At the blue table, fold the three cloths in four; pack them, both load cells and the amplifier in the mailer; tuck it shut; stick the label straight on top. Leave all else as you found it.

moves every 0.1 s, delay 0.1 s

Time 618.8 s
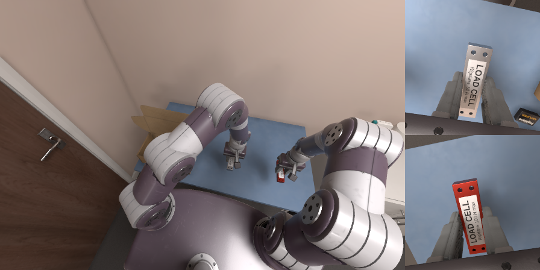C555 R595682323500600500403500524030e577566291 L536683337500600500403500524030e510565315

B500540500
B500552500
B500560500
B500564500
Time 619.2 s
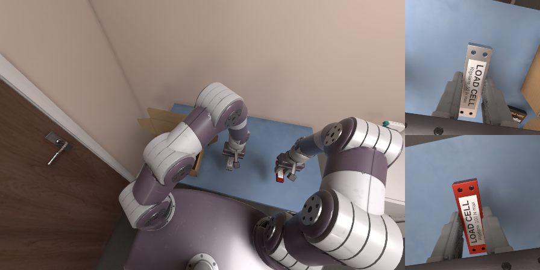C555 R593682322500600500403500524030e573566290 L534683337500600500403500524030e507565314

B500566500
B500566500
B500563500
B500556500
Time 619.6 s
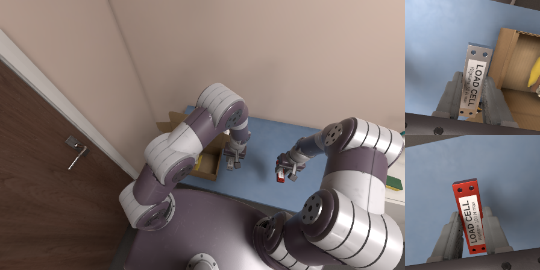C555 R595682322500600499403500524030e576566290 L535683336500600500403500524030e509565314

B500548500
B500538500
B500526500
B500512500
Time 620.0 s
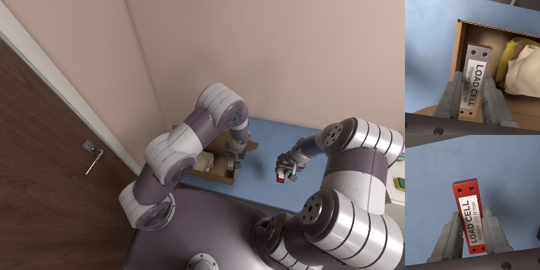C555 R596682322500600499403500524030e577566290 L536683336501600500403501524030e511565314

hold
hold
hold
hold
